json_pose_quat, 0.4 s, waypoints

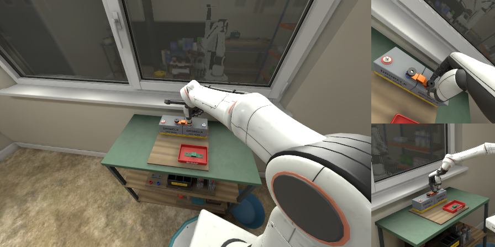R 539 400 140, 0 0 -100, 96 30 0, 11, tips 21 44 176, 22 89 178, 9 62 104, -13 57 93, -30 57 83. Camera 16 192 644, 66 30 -69, 41 -91 0
{"arm": {"position": [0.539, 0.400, 0.140], "rotation": [0.002, -0.593, -0.805, 0.002], "gripper": 0.011, "thumb": [0.021, 0.044, 0.176], "index": [0.022, 0.089, 0.178], "middle": [0.009, 0.062, 0.104], "ring": [-0.013, 0.057, 0.093], "little": [-0.030, 0.057, 0.083]}}

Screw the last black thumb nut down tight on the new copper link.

{"arm": {"position": [0.538, 0.402, 0.140], "rotation": [0.002, -0.594, -0.805, 0.002], "gripper": 0.013, "thumb": [0.009, 0.044, 0.176], "index": [0.034, 0.090, 0.178], "ring": [-0.013, 0.057, 0.092], "little": [-0.029, 0.057, 0.083]}}
